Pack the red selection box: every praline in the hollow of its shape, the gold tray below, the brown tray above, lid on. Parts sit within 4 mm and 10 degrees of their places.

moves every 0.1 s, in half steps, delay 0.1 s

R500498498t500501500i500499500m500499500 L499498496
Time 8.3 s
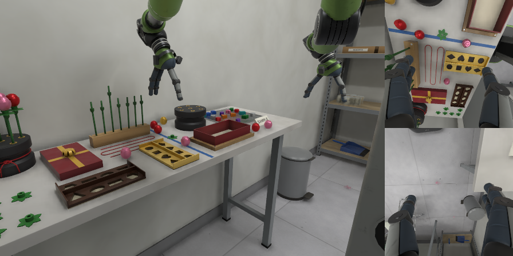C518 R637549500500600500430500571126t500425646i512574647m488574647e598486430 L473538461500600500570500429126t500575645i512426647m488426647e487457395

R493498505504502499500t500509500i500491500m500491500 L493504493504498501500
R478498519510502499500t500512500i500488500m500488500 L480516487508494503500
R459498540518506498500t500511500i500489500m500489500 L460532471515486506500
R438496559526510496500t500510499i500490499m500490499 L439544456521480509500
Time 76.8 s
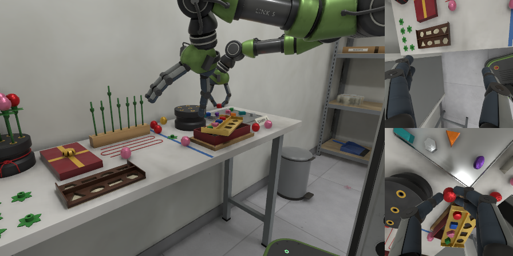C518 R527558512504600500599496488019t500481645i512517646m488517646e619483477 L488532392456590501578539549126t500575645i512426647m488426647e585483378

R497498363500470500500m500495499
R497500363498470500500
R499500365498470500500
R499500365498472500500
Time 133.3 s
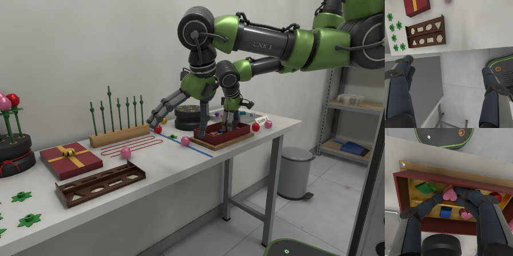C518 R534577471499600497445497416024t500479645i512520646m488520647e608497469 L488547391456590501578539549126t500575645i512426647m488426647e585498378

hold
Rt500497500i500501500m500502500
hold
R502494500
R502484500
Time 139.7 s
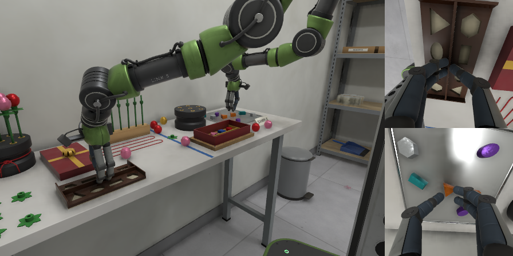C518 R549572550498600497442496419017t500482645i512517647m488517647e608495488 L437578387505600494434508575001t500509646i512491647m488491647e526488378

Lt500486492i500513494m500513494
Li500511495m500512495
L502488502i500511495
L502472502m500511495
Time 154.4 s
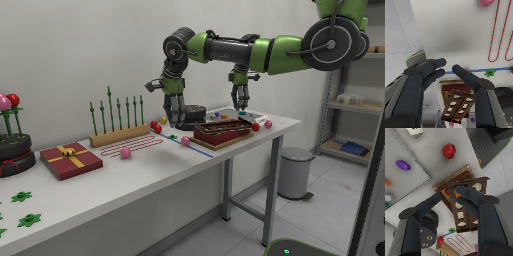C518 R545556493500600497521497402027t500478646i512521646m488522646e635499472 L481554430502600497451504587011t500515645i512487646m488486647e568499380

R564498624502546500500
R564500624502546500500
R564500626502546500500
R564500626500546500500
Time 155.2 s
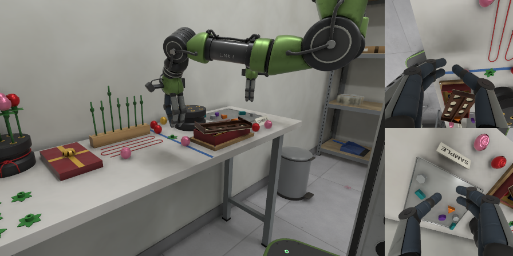C518 R567556535498600496468495405027t500477646i512522646m488522646e632499470 L481554430502600497451504587011t500515645i512487646m488486647e567499380

R538562573500528500500
R525576549502518500500
R513570524502510500500
R508554511
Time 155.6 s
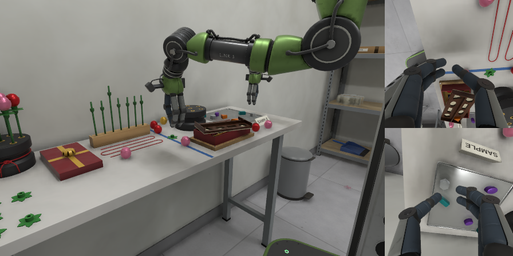C518 R574565549498600496451495413027t500477646i512522646m488522646e627499475 L481554430502600496451504587011t500515645i512487646m488486647e568499380

R504530501
hold
hold
hold
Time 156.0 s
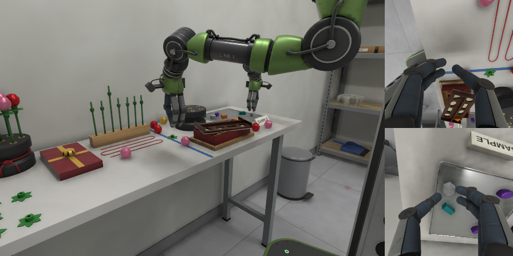C518 R575572551498600497449496414027t500477646i512522646m488522646e626499476 L481554430502600496451504587011t500515645i512487646m488486647e568499380

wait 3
R500510500
R500522498
R500528498
R502526498
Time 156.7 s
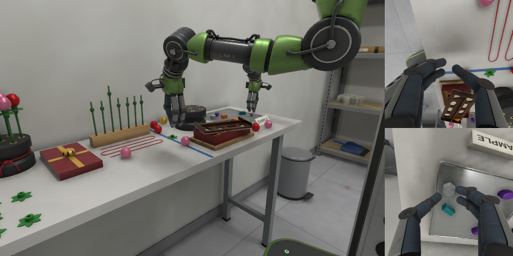C518 R575574551498600497449496414027t500477646i512522646m488522646e626499476 L481554430502600496451504587011t500515645i512487646m488486647e568499380

R502522500
R502516500
R502510500
hold
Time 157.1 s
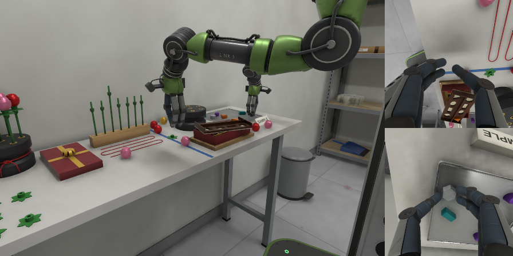C518 R575578551498600497449496414027t500477646i512522646m488522646e625499477 L481554430502600496451504587011t500515645i512487646m488486647e568499380

hold
hold
Rt500505500i500496500m500496500
hold
Rt500506500i500495500m500496500
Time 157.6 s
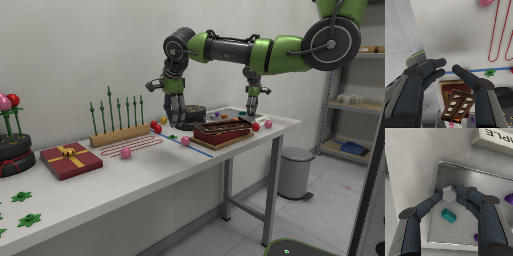C518 R575579551498600497449496414026t500478646i512521646m488521646e625499477 L481554430502600496451504587011t500515645i512487646m488486647e568499380

Rt500502499i500499500m500499500
Rt500505498i500497499m500497499
Rt500506497i500496498m500496498
R502496498t500506498i500495499m500495499
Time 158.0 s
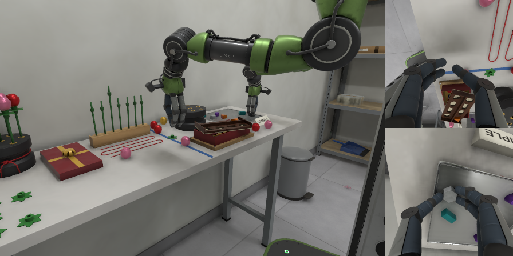C518 R575579551498600497449496414022t500481646i512520647m488520647e625499477 L481554430502600496451504587011t500515645i512487646m488486647e568499380

R502484498i500495499m500495499
R500468498
R499446494
R496430486
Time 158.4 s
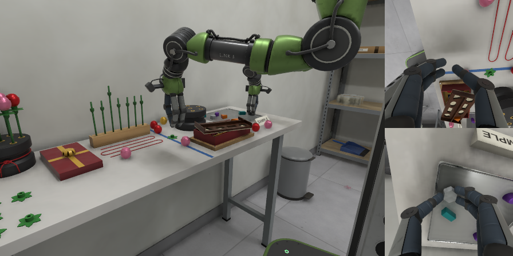C518 R575577551498600497449496414020t500482645i512519647m488519647e625499477 L481554430502600496451504587011t500515645i512487646m488486647e568499380

R489416465
R480416440500498500500
R471434411
R465458394500496498500
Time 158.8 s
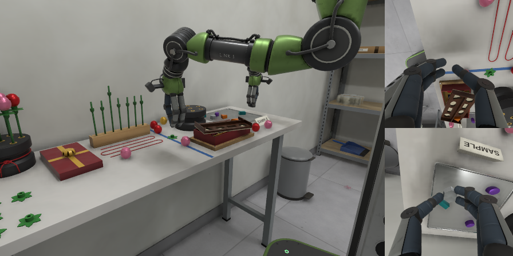C518 R573564546498600497450496414020t500482645i512519647m488519647e628499473 L481554430502600496451504587011t500515645i512487646m488486647e568499380

R461480382
R459492379498496500500
R457498377
R457500377498496500500
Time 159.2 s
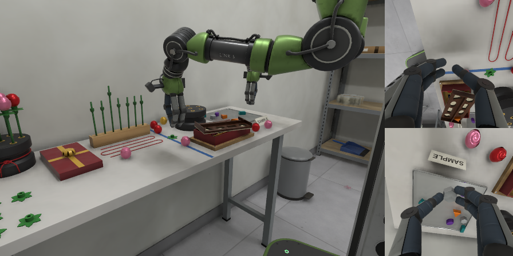C518 R566558527499600498451497413020t500482645i512519647m488519647e633499470 L481554430502600496451504587011t500515645i512487646m488486647e568499380

R459502377
R459502377498496500500
R457500377
R457500377
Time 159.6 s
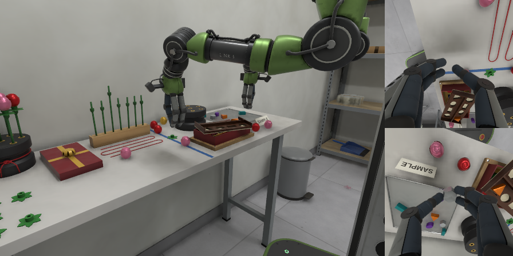C518 R558558506499600498453497412020t500482645i512519647m488519647e635499471 L481554430502600496451504587011t500515645i512487646m488486647e567499380

R457502379498496500500
R457504383
R462508390498496502500
R466514404497496505500
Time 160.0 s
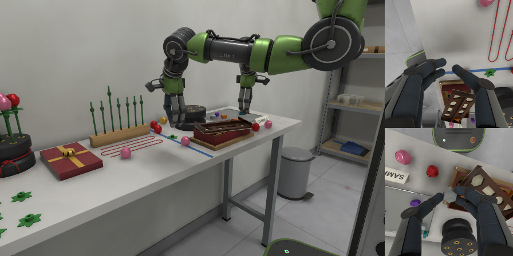C518 R551559486499600498455497411020t500482645i512519647m488519647e630499472 L481554430502600496451504587011t500515645i512487646m488486647e567499380

R478520430496498503500
R486520458498500498500
R495514480
hold
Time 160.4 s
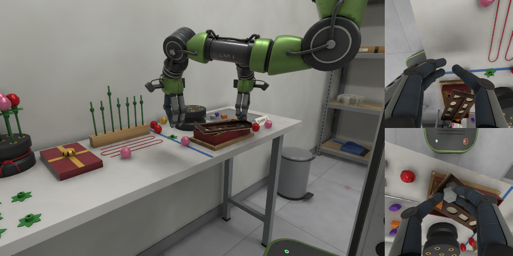C518 R546561472498600497456496410020t500482645i512519647m488519647e624499472 L481554430502600496451504587011t500515645i512487646m488486647e568499380

R502502498
hold
hold
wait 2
R502510500498500500500
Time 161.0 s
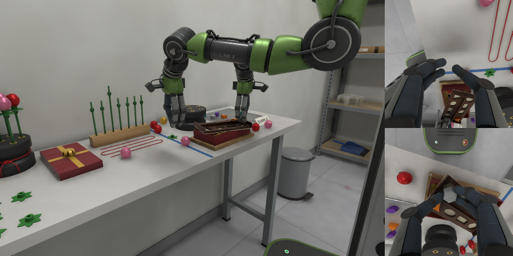C518 R545562471499600496456496410020t500482645i512519647m488519647e623499471 L481554430502600497451504587011t500515645i512487646m488486647e568499380

R502520500496498501500
R502524500
R502518502
R502510502
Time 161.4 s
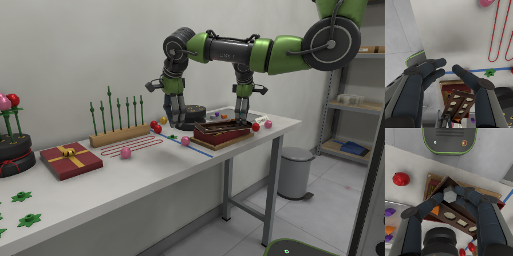C518 R545566471499600495457495410020t500482645i512519647m488519647e623499472 L481554430502600496451504587011t500515645i512487646m488486647e568499380

hold
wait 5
Rt500502500i500498499m500497499
Rt500499500i500499500m500499500
Rt500498500i500502500m500502500
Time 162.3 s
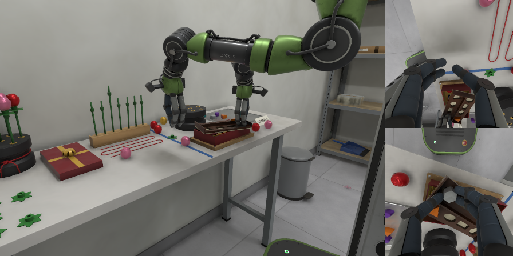C518 R545566471498600495457495410020t500482645i512519647m488519647e623499472 L481554430502600497451504587011t500515645i512487646m488486647e568499380

Ri500502500
Rt500499500m500502500
hold
R502492500t500499500
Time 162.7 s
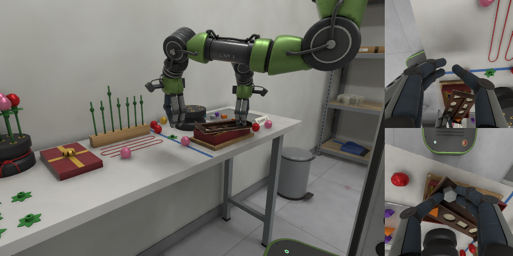C518 R545566471498600495457495410023t500480645i512520647m488521647e623499472 L481554430502600497451504587011t500515645i512487646m488486647e568499380

R502476500
R501462510499506504500t500499500
R498456529500518512500t500499500
R496464557499536518500
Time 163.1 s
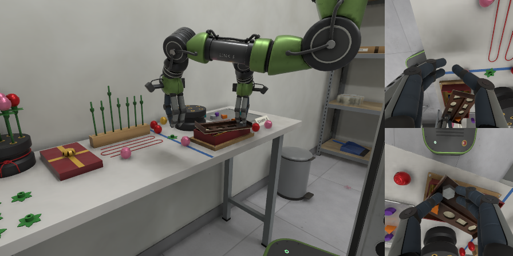C518 R545563472498600495456494410025t500479645i512521647m488521647e624499472 L481554430502600497451504587011t500515645i512487646m488486647e568499380

R493478582499556522500
R491490598497570523500
R490498602497576523500
R488498601495578521500
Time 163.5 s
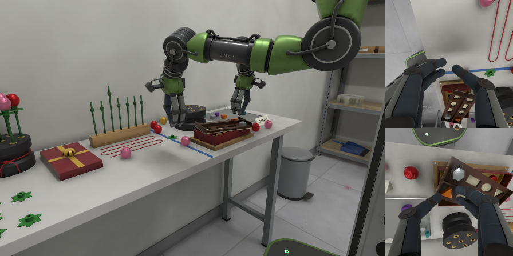C518 R544559484485599496434487426025t500478645i512521647m488521647e627499472 L481554430502600497451504587011t500515645i512487646m488486647e568499380

R489500596495578521500
R491500594495578519500
R493500592493580519500
R490498588492580517500
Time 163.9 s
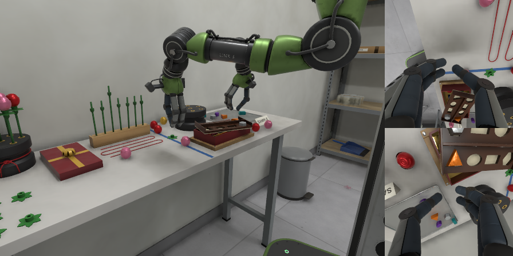C518 R541559503471596504408474470025t500478645i512521647m488521647e624499474 L481554430502600497451504587011t500515645i512487646m488486647e568499380

R490498586490580518500
R490498584490578516500
R492500584490580514500
R489498582487580510500
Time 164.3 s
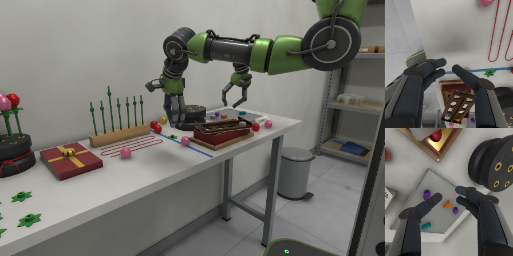C518 R539559519466593514408464516025t500478645i512521647m488521647e620499477 L481554430502600497451504587011t500515645i512487646m488486647e568499380

R489500582485580508500
R489508580482576502500
R489524578479572493500
R489546566475556479500
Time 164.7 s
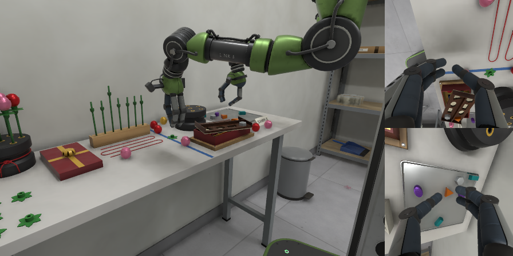C518 R538559531469593520425463555025t500478645i512521647m488521647e614497482 L481554430502600497451504587011t500515645i512487646m488486647e568499380

R491564548471536468500
R494562527471516464500
R497544510475504469500
R502524502483500480500
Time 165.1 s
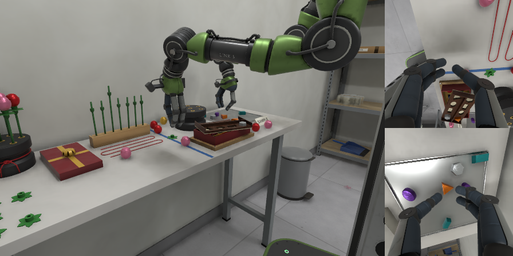C518 R536569541489599511438485577025t500478645i512521647m488521647e598490497 L481554430502600496451504587011t500515645i512487646m488486647e568499380

hold
hold
hold
hold
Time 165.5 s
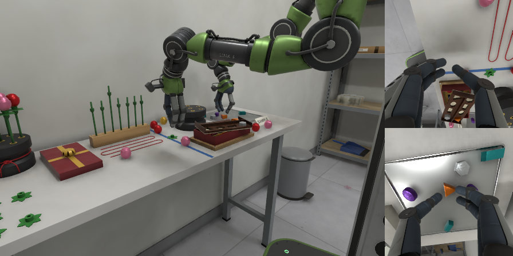C518 R536572541497600503437496578025t500478645i512521647m488521647e591486503 L481554430502600496451504587011t500515645i512487646m488486647e568499380

hold
hold
hold
hold
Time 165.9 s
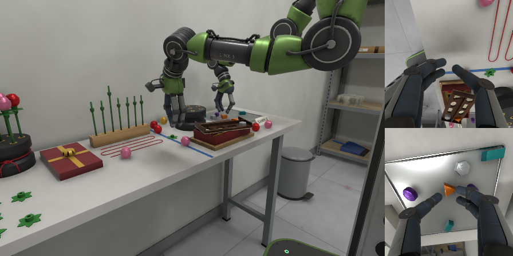C518 R536572541497600503437496578025t500478645i512521647m488521647e591485503 L481554430502600496451504587011t500515645i512487646m488486647e568499380

hold
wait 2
R502510498i500499500m500499500
R502520498t500504499i500496499m500496499
R502526498t500503500i500496500m500496500
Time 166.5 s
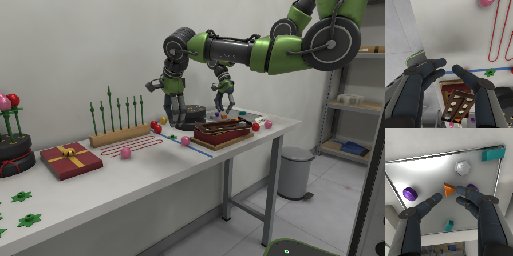C518 R536573541497600503437496578025t500478645i512521647m488521647e591485503 L481554430502600496451504587011t500515645i512487646m488486647e568499380

R502526498t500501500i500498500m500498500
R502520498t500504499i500497499m500497499
R502516498t500501500i500499500m500499500
Rt500503499i500497499m500497499
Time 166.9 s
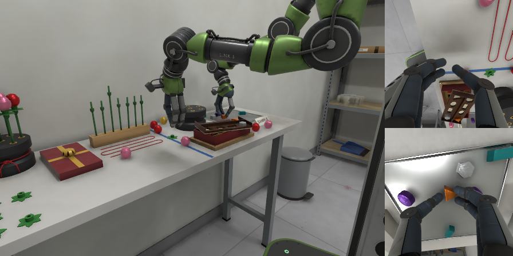C518 R536577541497600503437496578019t500481645i512517646m488518646e589484504 L481554430502600496451504587011t500515645i512487646m488486647e568499380

Rt500499500i500500501m500500501
Rt500503499i500498499m500498499
Rt500499500i500500501m500500501
Rt500503499i500497499m500497499
hold
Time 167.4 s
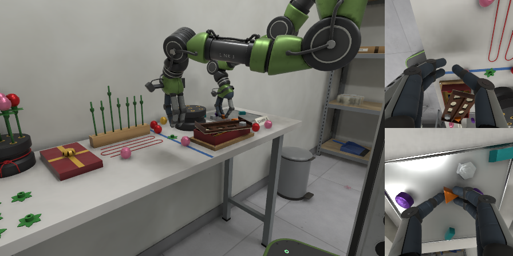C518 R536579541497600503437496578015t500484644i512515646m488516646e588483505 L481554430502600496451504587011t500515645i512487646m488486647e568499380

Rt500503500i500497499
hold
R502484498
R502468498502500502500t500503499m500497499
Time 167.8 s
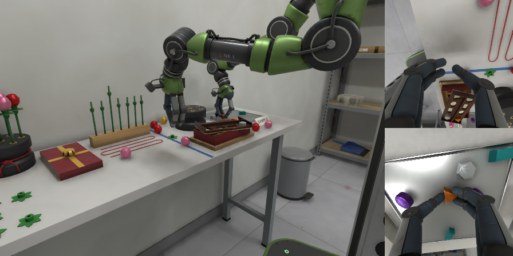C518 R536579541497600503437496578013t500485644i512514646m488515646e588483505 L481554430502600496451504587011t500515645i512487646m488486647e568499380

R501452496509502509500
R503444490515504518500i500498500
R498428470520510529500
R493416447523514535500i500497499
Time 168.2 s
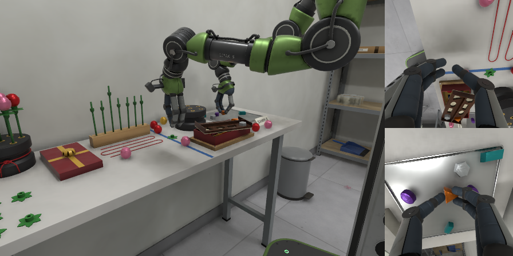C518 R536572541493599507438490578012t500485644i512514646m488514646e594488499 L481554430502600496451504587011t500515645i512487646m488486647e568499380

R484426417514520530500t500503499
R475446394502520518500
R467472379491520505500m500498500
R462488374485516496500
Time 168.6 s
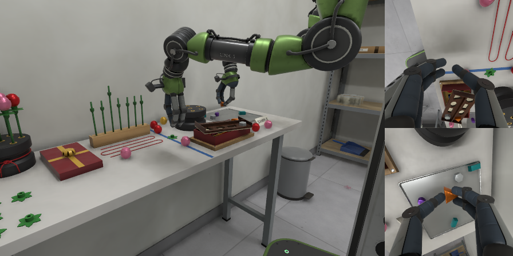C518 R533560529478596518450473582012t500485644i512514646m488514646e609496486 L482554430502600496451504587011t500515645i512487646m488486647e568499380

R462498372482514490500
R462498372482512486500
R464498372483508482500
R464498372485506480500
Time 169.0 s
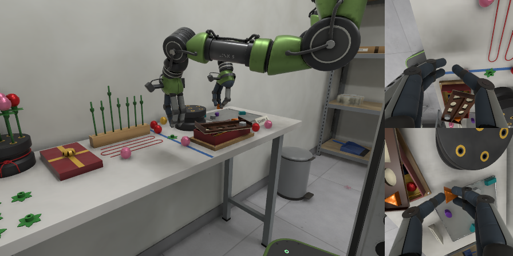C518 R526558507484598512457482588012t500485644i512514646m488514646e607496482 L481554430502600496451504587011t500515645i512487646m488486647e568499380

R464498372489504479500
R464498372491506481500
R464500372494508489500
R465502376495510495500
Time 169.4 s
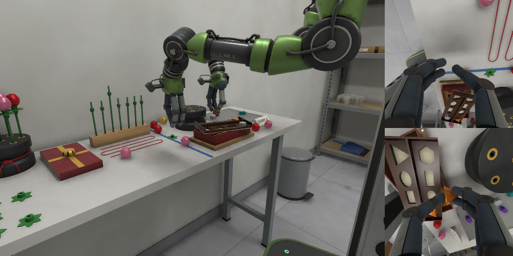C518 R519558485496600505458493591012t500485644i512514646m488514646e599494479 L481554430502600496451504587011t500515645i512487646m488486647e568499380

R470506385498512498500
R474510399498512500500
R481516424498510502500
R489520451
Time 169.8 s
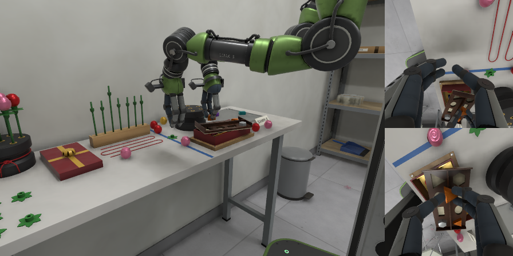C518 R513559465499600504464496593012t500485644i512514646m488514646e593492474 L481554430502600496451504587011t500515645i512487646m488486647e568499380

R495516478
R499508492
R502502500500500500500
hold
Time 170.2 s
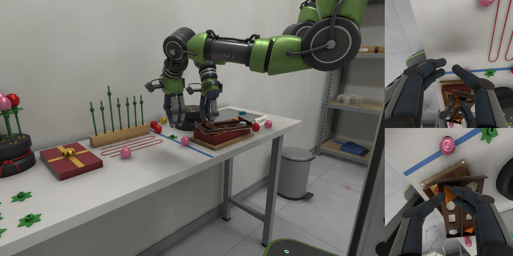C518 R511562459499600504467496594012t500485644i512514646m488514646e592491473 L481554430502600497451504587011t500515645i512487646m488486647e568499380

hold
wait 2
R502504502498502500500
R502508502496504499500
R504512501496506499500
